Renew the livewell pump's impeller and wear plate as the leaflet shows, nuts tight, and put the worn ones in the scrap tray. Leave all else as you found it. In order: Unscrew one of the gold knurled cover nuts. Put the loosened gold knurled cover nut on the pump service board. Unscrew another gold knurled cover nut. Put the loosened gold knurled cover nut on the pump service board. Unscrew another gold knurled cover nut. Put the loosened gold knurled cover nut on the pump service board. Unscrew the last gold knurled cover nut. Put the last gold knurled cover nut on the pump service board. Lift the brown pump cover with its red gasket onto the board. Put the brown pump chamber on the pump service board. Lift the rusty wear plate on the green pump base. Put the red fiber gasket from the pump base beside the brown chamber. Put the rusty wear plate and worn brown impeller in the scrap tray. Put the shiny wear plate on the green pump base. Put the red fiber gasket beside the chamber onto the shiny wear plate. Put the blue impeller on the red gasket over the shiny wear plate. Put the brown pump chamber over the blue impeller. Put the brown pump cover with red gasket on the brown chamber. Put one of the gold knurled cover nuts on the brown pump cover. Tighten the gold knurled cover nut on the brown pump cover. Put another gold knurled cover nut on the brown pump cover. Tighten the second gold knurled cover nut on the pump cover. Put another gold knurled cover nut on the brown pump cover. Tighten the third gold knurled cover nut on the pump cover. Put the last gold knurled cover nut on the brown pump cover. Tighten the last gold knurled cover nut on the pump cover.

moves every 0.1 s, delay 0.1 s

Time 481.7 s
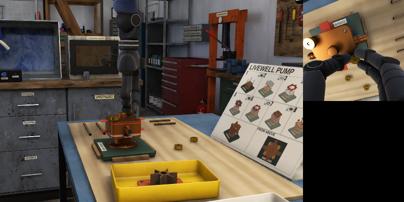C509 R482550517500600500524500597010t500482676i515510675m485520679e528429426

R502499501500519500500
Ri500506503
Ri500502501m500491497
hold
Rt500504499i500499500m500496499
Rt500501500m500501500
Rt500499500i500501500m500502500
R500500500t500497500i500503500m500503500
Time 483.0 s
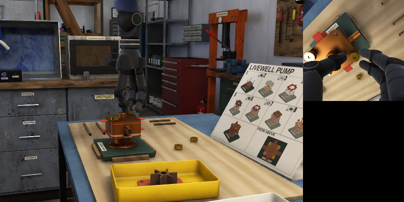C509 R483548517500600500540500592030t500473677i515526678m485525678e529429425

R498485501e490476498
R498487501i500499500e490476499
R498493501i500499500
hold
hold
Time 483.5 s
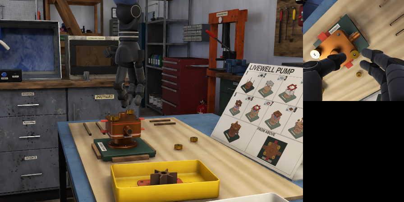C509 R482544518500600500539500592031t500472677i515526678m485526678e525420425

hold
R506497499500483500500
R514495498500465500500e498492491
R520495497500459500500e498489488
R525496495500458499500e498491488
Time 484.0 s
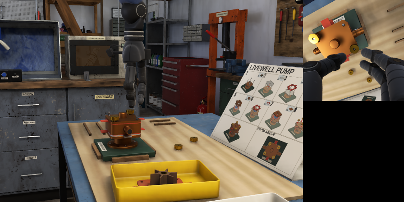C509 R488543517499600500499500600031t500472677i515526678m485526678e524417421

R527497496500459499500e499493488
R527500496500459500500e499494489
R526502495500459500500e497491492
R526504496500459499500e494487496
R525506496500458499500e495490498
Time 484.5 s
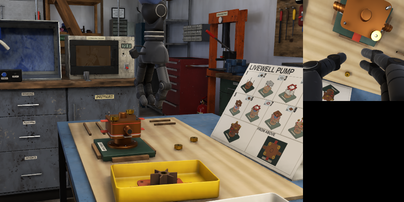C509 R504544515499600500429500570031t500472677i515526678m485526678e522411417

R524509496500458499500e498496499
R523512496500458499500
R522516496500457500500e500502503
R519520497500456500500e500503506
R516524497500455499500e501505509
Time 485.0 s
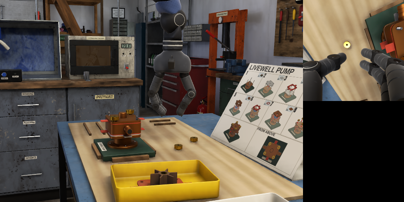C509 R517553513499600500400499497031t500472677i515526678m485526678e521410418

R512527498500453499500e501506512
R508528498500453499500e500506514
R504523499501454499500e498503514
R501516500501457500500
R499511500500472500500
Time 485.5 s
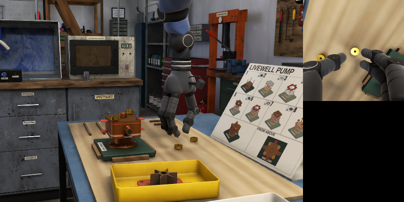C509 R521566512499600500438499422031t500472677i515526678m485526678e520411425

R499509500500490499500e507513500
hold
hold
R498499500
hold
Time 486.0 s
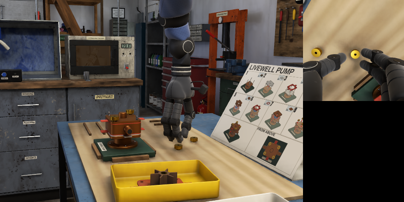C509 R522569512500600500445500416031t500472677i515526678m485526678e521413425

hold
hold
R499509500e510518497
R498518500e517531495
R499517499e515529495
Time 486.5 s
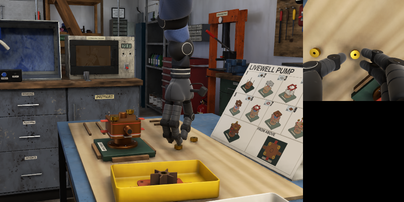C509 R521573512500600500445500416031t500472677i515526678m485526678e525420424

R499508500e510520495
R497504501e508516496
R498502500e507514496
Re505510497
hold
